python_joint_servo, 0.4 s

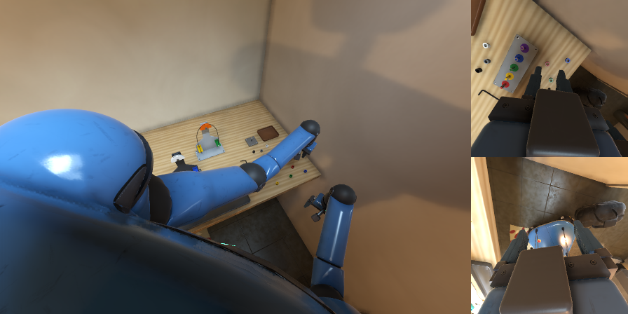R joints -10 8 98 0 -103 19, 489 -148 876, 5 1 -100, -17 -99 -2, 94. L joints -17 43 55 -2 -82 7, 708 33 948, 27 -5 -96, -18 -98 0, 32. Torso joints 735. Camera 91 38 1650, 49 30 -82, 53 -85 0
right.servo_j([-0.166, 0.141, 1.715, -0.003, -1.801, 0.337])
right.gripper.move(0.094)
left.servo_j([-0.294, 0.745, 0.958, -0.032, -1.428, 0.117])
left.gripper.move(0.032)
torso.move(0.735)

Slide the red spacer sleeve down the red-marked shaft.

right.servo_j([-0.166, 0.142, 1.715, -0.003, -1.803, 0.337])
left.servo_j([-0.293, 0.746, 0.959, -0.032, -1.429, 0.117])
torso.move(0.694)
